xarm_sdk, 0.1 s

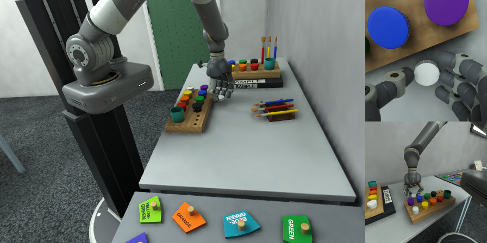R 275 425 44, 0 0 -100, -1 100 0, 36, tips 0 -30 175, 30 26 177, 0 30 178, -30 26 177. Base. Camera 827 -374 530, -61 59 -53, 75 65 -14
arm.set_servo_cartesian([274.7, 424.9, 44.1, 179.9, 0.0, -179.3])
arm.set_gripper_position(203)
arm.move_thumb(0.0, -29.9, 175.2)
arm.move_index(30.3, 25.7, 177.4)
arm.move_middle(0.0, 29.8, 178.2)
arm.move_ring(-30.3, 26.4, 177.4)
base.move(0.0, 0.0, 0.0)

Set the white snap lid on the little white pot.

arm.set_servo_cartesian([265.8, 424.4, 78.9, 179.9, 0.0, -181.8])
arm.set_gripper_position(120)
arm.move_thumb(0.0, -27.9, 174.7)
arm.move_index(30.3, 25.3, 177.3)
arm.move_middle(0.0, 26.9, 177.3)
arm.move_ring(-30.3, 26.9, 177.2)
